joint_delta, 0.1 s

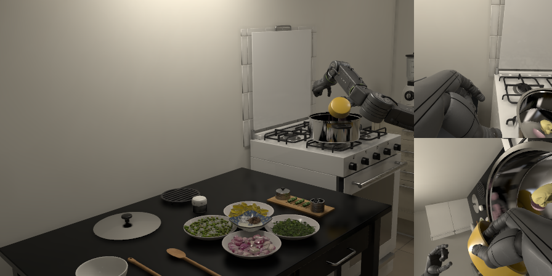R joints 72 18 -40 57 125 -68 81, 633 1 372, -30 84 45, 49 54 -68, 0, tips 17 39 102, 15 52 104, 4 39 105, -10 39 100, -23 49 91. L joints 127 61 -98 93 97 -62 69, 581 250 430, 22 -61 -77, -94 -33 -1, 30, tips 12 -10 105, 12 -68 105, 5 -36 63, -8 -34 55, -18 -33 49. Torso joints 632. Base. Camera -557 2050 728, 71 -66 -23, -69 -72 -4

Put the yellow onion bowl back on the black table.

R516496498497478486440500t493527482i502482492m501485490r500500500l500500500 L500500500500500500500501t500500500i500500500m500500499r500500500l500500500 B500500500
